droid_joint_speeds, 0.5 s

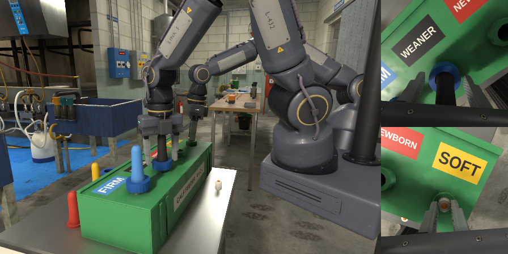R joints -38 69 19 66 -36 60 9, 435 229 151, 6 10 -99, 86 -52 0, 21. L joints 57 12 21 117 -30 43 -28, 307 433 151, 0 0 -100, -20 -98 0, 65. Torso joints 582. Base. Camera -215 736 382, 77 -59 -23, -61 -79 0

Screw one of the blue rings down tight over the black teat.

[0.00, 0.00, 0.00, 0.00, 0.00, 0.00, 0.00, 0.86, -0.29, -0.02, -0.34, 0.00, 0.10, -0.03, 1.89, 0.41, 0.000, 0.000, 0.000, 0.000]
